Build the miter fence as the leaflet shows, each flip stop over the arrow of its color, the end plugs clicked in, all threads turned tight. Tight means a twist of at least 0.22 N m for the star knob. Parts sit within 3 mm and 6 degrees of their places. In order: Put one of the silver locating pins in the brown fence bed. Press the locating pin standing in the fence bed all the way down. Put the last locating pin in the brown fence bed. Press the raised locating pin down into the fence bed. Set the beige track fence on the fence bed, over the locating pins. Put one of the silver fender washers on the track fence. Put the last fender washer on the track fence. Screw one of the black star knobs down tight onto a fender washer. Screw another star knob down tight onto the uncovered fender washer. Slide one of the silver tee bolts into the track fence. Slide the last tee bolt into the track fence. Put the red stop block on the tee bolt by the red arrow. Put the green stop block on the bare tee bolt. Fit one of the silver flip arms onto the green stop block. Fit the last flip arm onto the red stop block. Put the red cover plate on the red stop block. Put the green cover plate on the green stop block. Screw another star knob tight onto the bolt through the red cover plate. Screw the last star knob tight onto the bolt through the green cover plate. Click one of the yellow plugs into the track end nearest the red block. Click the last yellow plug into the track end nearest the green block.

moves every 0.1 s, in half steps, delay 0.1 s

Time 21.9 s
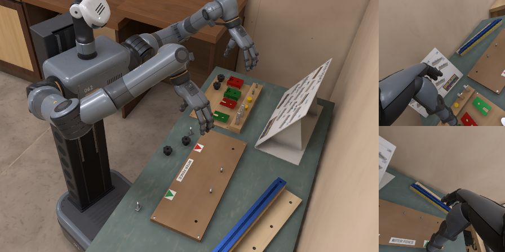C544 R514714477501600500573499432096t517487622i529606624m506607625r482607621e428685438 L559721570501600501426500567096t517513622i529394623m506393625r482393621e497735636

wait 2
R498502504504500500500
R498506508509500500500
R497510514513498500500
R494514520519498498500
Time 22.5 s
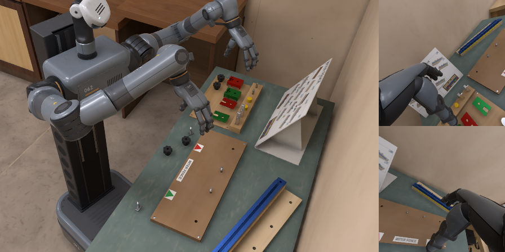C544 R514715478501600504574502432096t517487622i529606623m506607625r482607621e428686437 L559721570501600501426500567096t517513622i529394623m506393625r482393621e497735636

R492516525525498499500
R488516532531498500500
R486514536538500501500
R484512539543502500500
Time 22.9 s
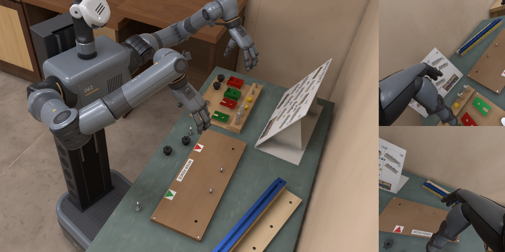C544 R512719485501597525575516435096t517487622i529606623m506607625r482607621e427691434 L559721570501600501426500567096t517513622i529394623m506393625r482393621e497735636

R480506544549502501500e483542476
R477500544555504503500e482542477
R473492544559506503500
R470482541564508506500
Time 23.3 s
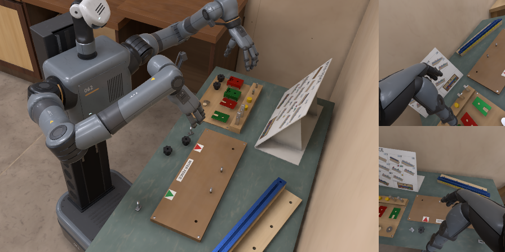C544 R508719496501581559573539444096t517487622i529606623m506607625r482607621e424700429 L559721570501600501426500567096t517513622i529394623m506393625r482393621e497735636

R467470537568510508500
R467460530573512511500
R466450518577514513500e461566480
R464440504579516516500e453568482
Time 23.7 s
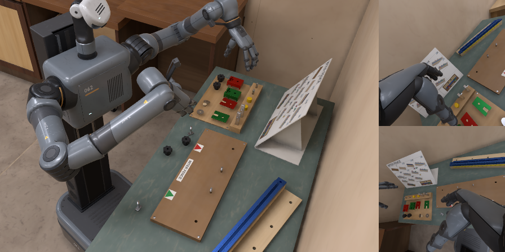C544 R501711505504540591566568467096t517487622i529606623m506607625r482607621e418714424 L559721570501600500426500567096t517513622i529394623m506393625r482393621e497735636

R463430488584518521500e447574486
R466426471586518524500e444574491
R466426453587518527500e439574496
R467426433590518531500e432574501
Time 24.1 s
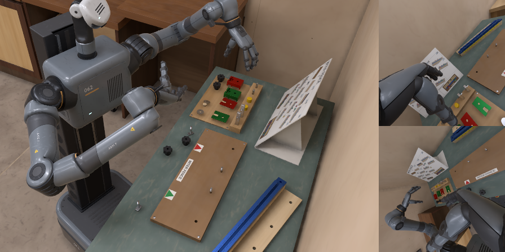C544 R494693501517480597552585508096t517487622i529606623m506607625r482607621e407729421 L559721570501600501426500567096t517513622i529394623m506393625r482393621e497735636

R467432415593516534500e427570507
R468442400594516535500e419568512
R468456387595514538500e417564518
R468470380594512540500e416556524
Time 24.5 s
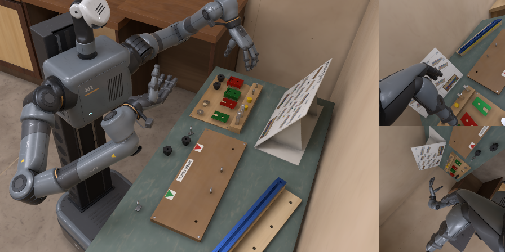C544 R487678481540430560535572560096t517487622i529606623m506607625r482607621e391743422 L559721570501600501426500567096t517513622i529394623m506393625r482393621e497735636

R469488373593510541500e413550529
R470506372595508542500e410542535
R469524376595506542500e410534539
R468542382598504542500e410526544
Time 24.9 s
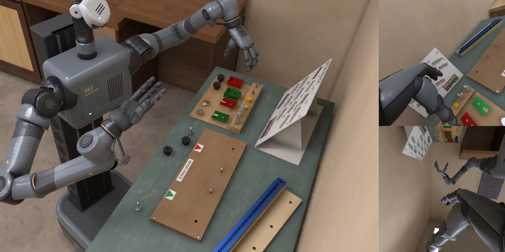C544 R481676451566425502525524594096t517487622i529606623m506607625r482607621e372753428 L559721570501600501426500567096t517513622i529394623m506393625r482393621e497735636

R467558393596502541500e411518546
R468574405595502542500e414508548
R466586408602504546500e416494549
R466596399617508552500
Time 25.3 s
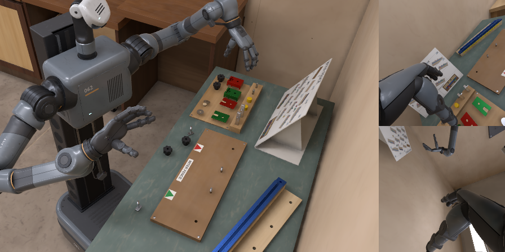C544 R475691427585466459529463588096t517487622i529606623m506607625r482607621e352756438 L559721570501600501426500567096t517513622i529394623m506393625r482393621e497735636

R464600400628512553500
R459600418628518548500
R454600440626524545500
R451592459614530541500
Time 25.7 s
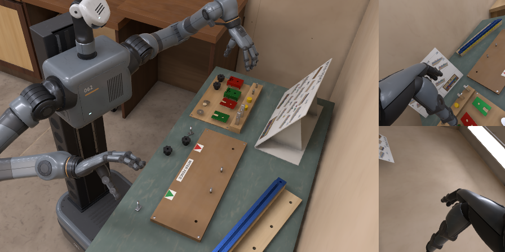C544 R466715408578543455557421524096t517487622i529606623m506607625r482607621e336747445 L559721570501600501426500567096t517513622i529394623m506393625r482393621e497735636

R450576474597534539500e475452505
R449564481584540537500e479448501
R447554489574542536500e488446496
R441546497564542538500e490450497
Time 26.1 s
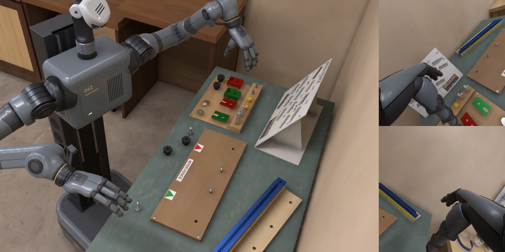C544 R454733404552584486572447455096t517487622i529606623m506607625r482607621e330737447 L559721570501600501426500567096t517513622i529394623m506393625r482393621e497735636

R425542502545532539500e484466510
R414536501522510536500e476488524
R412528500505490530500e474506534
R419520501496480525500e472510537
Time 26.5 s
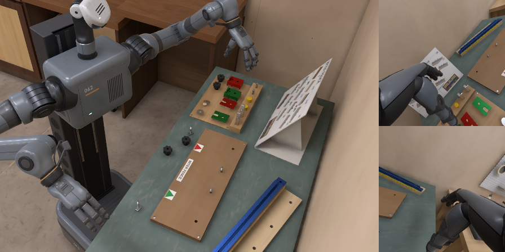C544 R437742405528596504572482433096t517487622i529606623m506607625r482607621e326730450 L559722570501600501426500567096t517513622i529394623m506393625r482393621e497735636

R424516503492476520500e476508537
R429514506494476517500e475506539 L500500500
R435510509494476515500e479504536
R439508509495478513500e480504535
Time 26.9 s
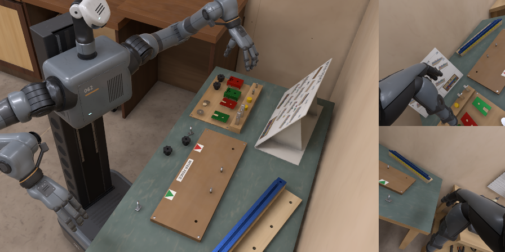C544 R420746406513599504584491446096t517487622i529606623m506607625r482607621e321732458 L559721570501600501426500567096t517513622i529394623m506393625r482393621e497735636

R445506510496480512500e485502528
R452504511497482510500e486500527
R456502511495482509500e486496527
R463500510496484507500e488496523
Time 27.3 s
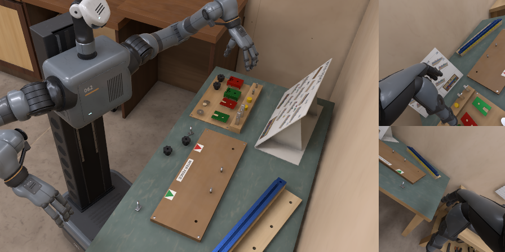C544 R408747409505600502591496460096t517487622i529606623m506607625r482607621e317733465 L559721570501600501426500567096t517513622i529394623m506393625r482393621e497735636

R470498509497488505500e490498520
R476500508498490504500e495498513
R481500506498492504500e494498512
R487500504498494504500
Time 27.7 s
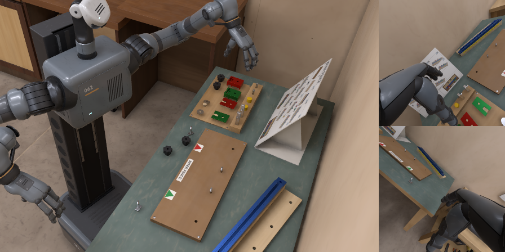C544 R402747411501600500595499468096t517487622i529606623m506607625r482607621e315733470 L559721570501600501426500567096t517513622i529394623m506393625r482393621e497735636

R494500503
hold
hold
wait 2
Lr501511501
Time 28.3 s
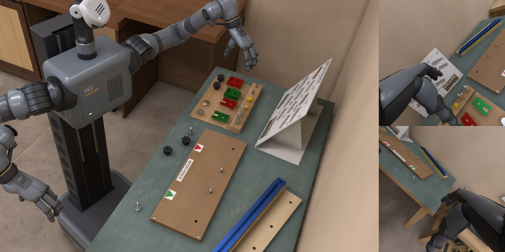C544 R401747411500600499595500470096t517487622i529606623m506607625r482607621e314733471 L559721570501600501426500567096t517513622i529394623m506393625r482393621e497735636

Lr504542495
Lr505563468
Lr504553450
Lr501526456
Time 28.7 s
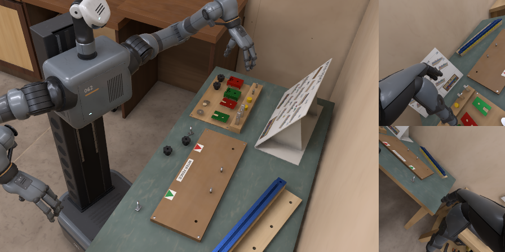C544 R401747411500600499595500470096t517487622i529606623m506607625r482607621e315733471 L559721570501600501426500567096t517513622i529394623m506393625r487447605e497735636

hold
Lr500501493
Lm500501500r500500494
L511500514500502500500t500494502i499506501m500506500
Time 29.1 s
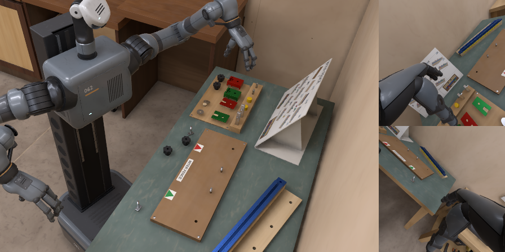C544 R401747411500600499595500470096t517487622i529606623m506607625r482607621e315733471 L559721570501600501426500567096t517513622i529394623m506393625r487461571e497735636

L527500534500506500500t500489502i499511501m500512500r500499497
L545502557500514500500t500488502i499511501m500512500
L560502576500522500500t500488500i499512500m500512500
L567508584500530500500t500490499i499512500m500512500
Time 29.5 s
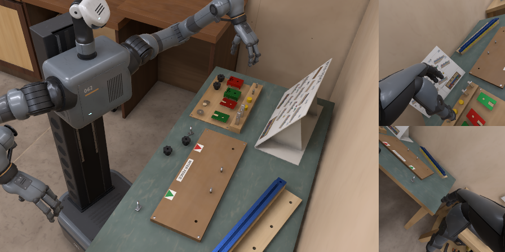C544 R401747411500600499595500470096t517487622i529606623m506607625r482607621e315733471 L566721579501600500431500573080t517502624i528405625m506405625r487460567e498735636

R500500500 L566514581500534500500t500491499i499511500m500512500
L561524574500536500500t500489500i499511500m500512500e514474494
L555534567501538498500t500487500i499512500m500512500
L551546562501538498500t500488500i499512500m500512500
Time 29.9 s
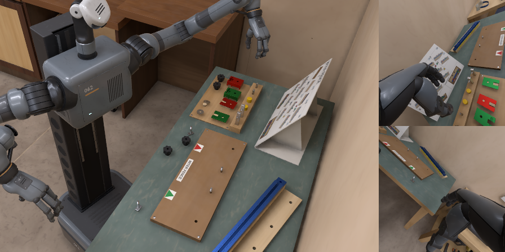C544 R401747411500600499595500470096t517487622i529606623m506607625r482607621e314733471 L580725596500600500452500588054t517490623i527420625m506419625r487460567e501732634

L547560558501538498500t500490500i499507500m500511500
L541574551500536500500t500491500i499506500m500505500
L537586542500534500500t500497499i500504499m500503499
L530596533499528497500t502479495i499514497m500511496r500500498
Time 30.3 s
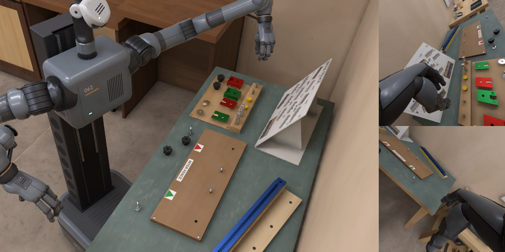C544 R401747411500600499595500470096t517487622i529606623m506607625r482607621e314732471 L590739608500600500478500598030t517477624i526430625m506431625r487460567e507727630

L523602525501522498500t500498500i500501500m500501500r500501500
L516606517501516498500t501487497i500506498m500506498r500500499e512520486
L512606508501512498500t499508502i501494501m500495502r500500501
L504592505
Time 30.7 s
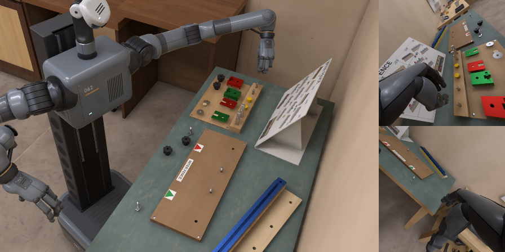C544 R401747411500600499595500470096t517487622i529606623m506607625r482607621e314733471 L595762614500600500493500600014t518466621i525437623m506436623r487460566e511729625

L502572501500502500500
L500544500i500498501
L501516498
hold
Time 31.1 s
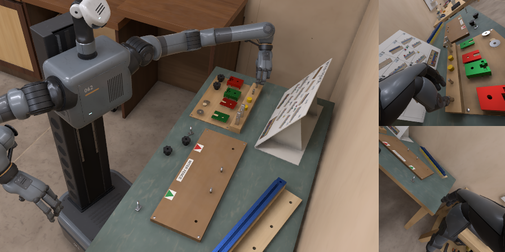C544 R401747411500600499595500470096t517487622i529606623m506607625r482607621e314733471 L595775615500600500495500600026t517474623i525432625m506432624r487460567e512735623

hold
L500500500
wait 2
L499502502
L498514504
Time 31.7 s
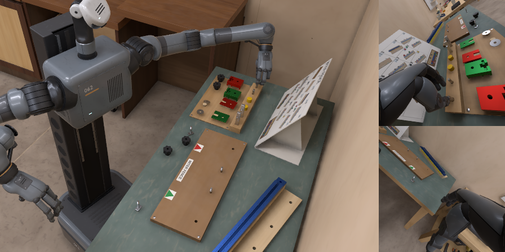C544 R401747411500600499595500470096t517487622i529606623m506607625r482607621e314733471 L595776615500600500495500600026t517474623i525432625m506432624r487460567e512735623

L498528508
L497534510501498498500
L499532511
L499520506
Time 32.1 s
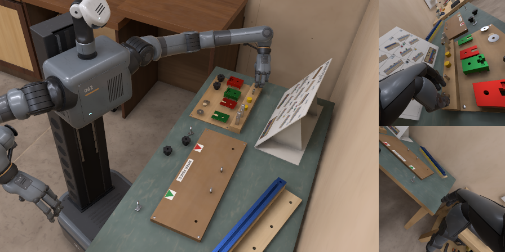C544 R401747411500600499595500470096t517487622i529606623m506607625r482607621e314733471 L595781616501600500494500600026t517474623i525432625m506432624r487460567e511737623

hold
hold
hold
Lt500497500i500503500m500502500
Lt500495500i499506500m500505500
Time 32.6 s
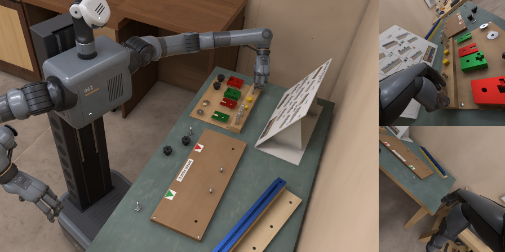C544 R401747411500600499595500470096t517487622i529606623m506607625r482607621e314733471 L595783617501600500494500600026t517474623i525432625m506432624r487460567e511738623

hold
Lt500496500i499506500m500505500
Lt500497500i499506500m500505500
Lt500497500i499506500m500505500
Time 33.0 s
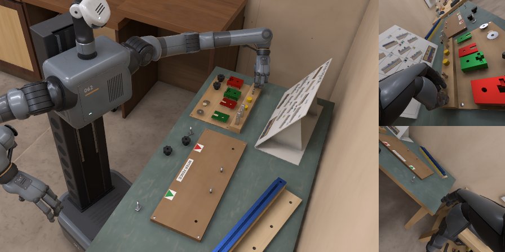C544 R401747411500600499595500470096t517487622i529606623m506607625r482607621e314733471 L595783617501600500494500600016t517470623i525438625m506437624r487460567e511738623

Lt500497500i499506499m500505500
Lt500497500i499506499m500505500
Lt500497500i499505500m500505500
Lt500496500m500505500
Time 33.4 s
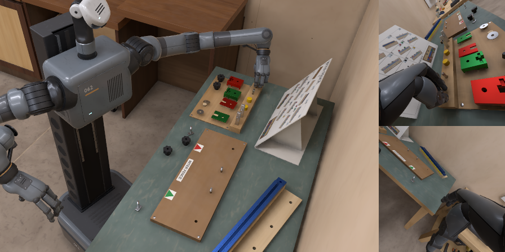C544 R401747411500600499595500470096t517487622i529606623m506607625r482607621e314733471 L595783617501600500494500600006t517466623i524445624m506443625r487460567e511738623

Lt499500500i500500499m500501500
Lt500496499i500501499m500501499r500500499
Lt501492497i500503498m500503497r500500497
Lt501490496i500504498m500505497
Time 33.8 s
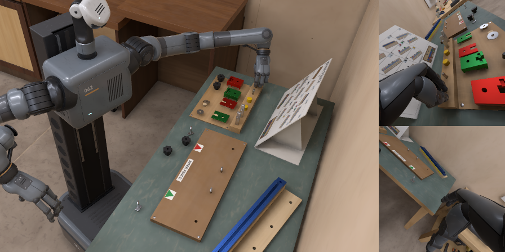C544 R401747411500600499595500470096t517487622i529606623m506607625r482607621e314733471 L595783617501600500494500600003t517465624i524447624m506445625r487460567e511738623

L500496500t501492497r500500497
L500472500t501492498i500504499m500506498r500500497
L498444499r500500497
L490420493500502500500r500500497
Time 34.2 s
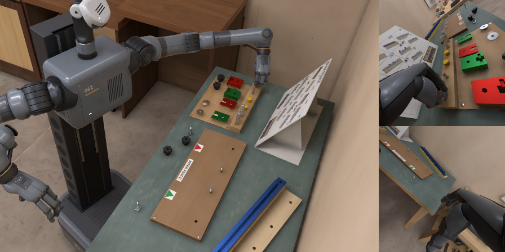C544 R401747411500600499595500470096t517487622i529606623m506607625r482607621e314733471 L595781617501600500494500600000t517463622i524448623m506445624r487460563e511737624

L480406483500506500500r500500497e485470521
L464414461500510500500e476480528
L449434442500516500500m500506497r500499498
L439454426500520500500
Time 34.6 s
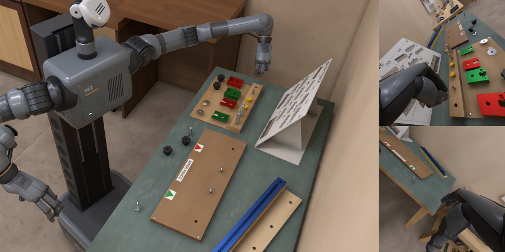C544 R401747411500600499595500470096t517487622i529606623m506607625r482607621e314733471 L591763612502600500499500600000t517463623i524449624m506446625r487460559e508732628

L437472418499520502500
L438486412499522502500t500492497r500499499
L441494409499522502500e486516506
L446498404497524501500e495508502
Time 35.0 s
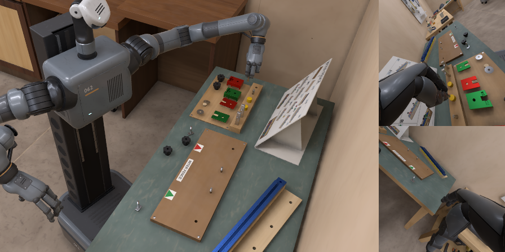C544 R401747411500600499595500470096t517487622i529606623m506607625r482607621e314733471 L577756594502600501514499599000t517463623i524449624m506446625r487459558e502736632

L449500402497524501500r500499499
L456500398499524502500
L463500393499524502500
L471500390498524499500
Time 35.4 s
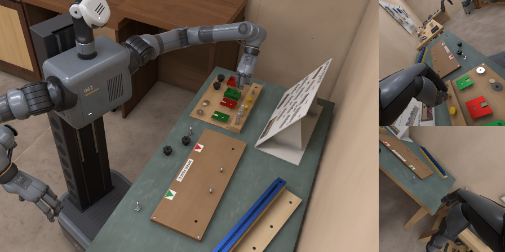C544 R401747411500600499595500470096t517487622i529606623m506607625r482607621e314733471 L566755573501600501532499595000t517463623i524449624m506446625r486457557e503737631

L476502389498524499500e540474471
L484504388497524501500
L490510389497524501500
L494518389498522499500
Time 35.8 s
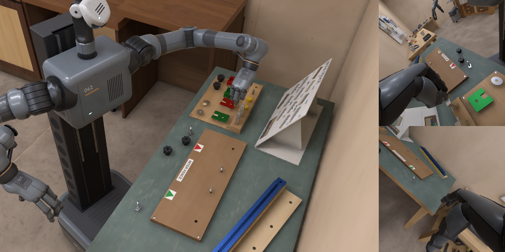C544 R401747411500600499595500470096t517487622i529606623m506607625r482607621e314732471 L560756549501600501548499588000t517463623i524449624m506446625r486457557e512732624

L498530391498522499500
L500548401498520499500
L500562412498516499500
L501574437496512498500
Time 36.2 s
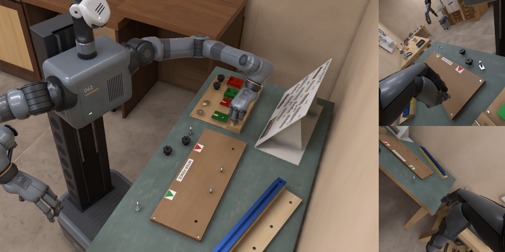C544 R401747411500600499595500470096t517487622i529606623m506607625r482607621e314732471 L560763527501600501561499579000t517463623i524449624m506446625r486457557e522735609

L501576462496508498500
L500560482
L500536496
L500516500
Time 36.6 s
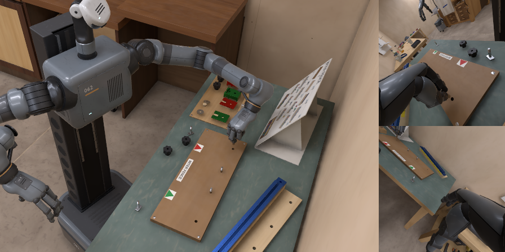C544 R401747411500600499595500470096t517487622i529606623m506607625r482607621e314732471 L560778518501600500566500575000t517463623i524449624m506446625r486457557e524743601

hold
hold
L500500500
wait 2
L502502501497500501500
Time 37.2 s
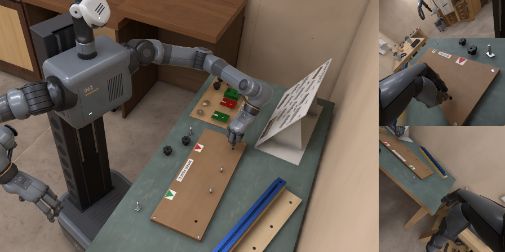C544 R401747411500600499595500470096t517487622i529606623m506607625r482607621e314732471 L560780518501600500566500575000t517463623i524449624m506446625r486457557e524744601

L504506500495500502500
L504508500495500502500
L502508501495500502500
hold
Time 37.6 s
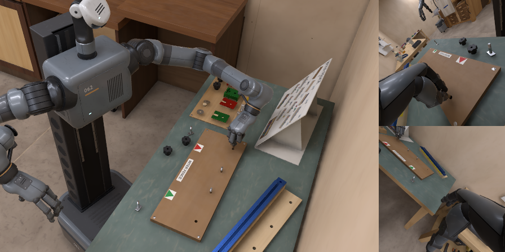C544 R401747411500600499595500470096t517487622i529606623m506607625r482607621e314732471 L560781518500600497566502575000t517463623i524449624m506446625r486457557e523745601

L500502500
hold
hold
hold
L500502500498500499500
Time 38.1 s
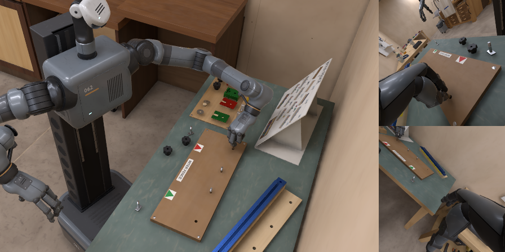C544 R401747411500600499595500470096t517487622i529606623m506607625r482607621e314732471 L561782518500600495566504575000t517463623i524449624m506446625r486457557e523745602

L500504500
L499506502
L499508502
L500510500
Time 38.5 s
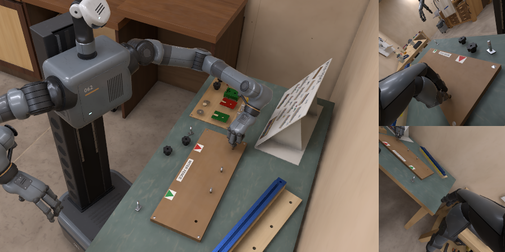C544 R401747411500600499595500470096t517487622i529606623m506607625r482607621e314732471 L561783518500600494566504575000t517463623i524449624m506446625r486457557e523746602

L500510500t500492498m500507496
hold
hold
L500506500
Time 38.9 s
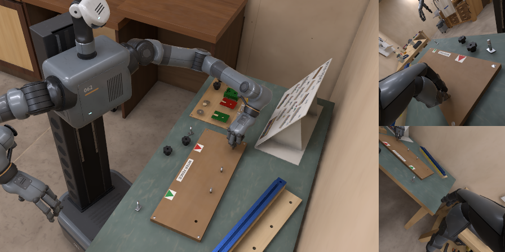C544 R401747411500600499595500470096t517487622i529606623m506607625r482607621e314732471 L560784518501600494566504575000t517463623i524449624m506446624r486457557e522746602

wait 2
Lt500496499i500501500m500503499
Lt500499500i500499500m500500501
Lt500501500m500499500
Lt500502500i500498500m500498500
Lt500502500i500497500m500498499
Lt500503500i500497500m500497500
